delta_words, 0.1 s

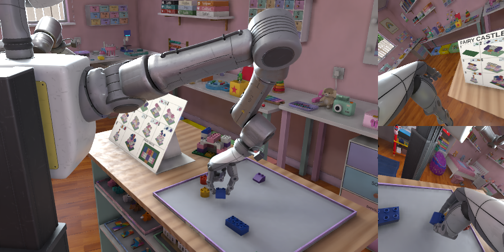R 101 578 936, 0 100 0, -99 0 11, 13, tips 15 29 134, 16 70 135, 7 47 73, -11 44 65. L -462 319 1333, 0 100 0, -10 0 -99, 104, tips 9 10 133, 25 -112 135, 6 -113 135, -11 -113 131. Base. Camera 634, 0 36 93, 100 0 0

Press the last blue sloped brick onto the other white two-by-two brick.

R up 5 away 3 tipaway 0 close 13t505541482i509459479m500500497r500501497 L right 0 B500500500
